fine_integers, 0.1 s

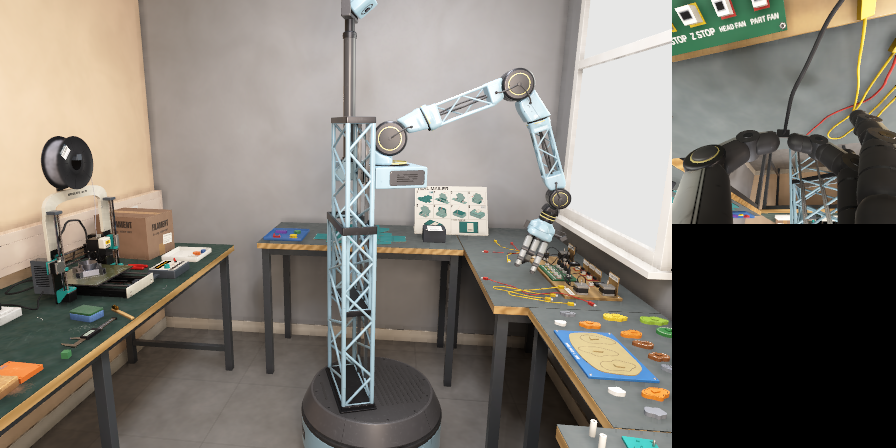R 599 -153 94, -30 19 -94, -53 -85 0, 9, tips 0 -18 159, 30 94 177, 0 14 161, -30 95 176. Base. Camera -506 -1774 635, 19 96 -21, 98 -19 0
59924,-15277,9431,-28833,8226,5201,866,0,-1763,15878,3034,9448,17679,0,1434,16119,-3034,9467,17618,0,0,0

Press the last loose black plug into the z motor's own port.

55779,-11445,6918,-28494,8797,8912,0,0,223,14479,3034,9437,17687,0,-1478,14112,-3034,9534,17603,4,0,3
